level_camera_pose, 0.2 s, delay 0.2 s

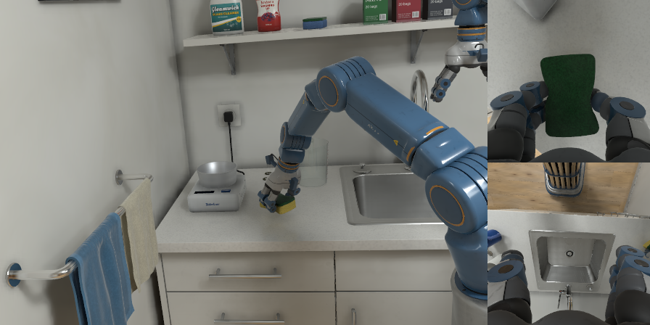R 507 235 1175, 0 100 0, -99 0 13, 115, tips 0 -72 116, 15 70 117, -15 70 117. L 57 541 1349, -24 93 29, 80 2 60, 43, tips 0 33 115, 15 -33 117, -15 -33 117. Camera 1514, -2 30 95, 100 8 0
R627559544500600500401500513115t500500500i500500500m500500500 L514635587476593529580502560043t500500500i500500500m500500500

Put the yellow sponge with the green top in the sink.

L527625588476593529580502560030t500499500i500501500m500501500
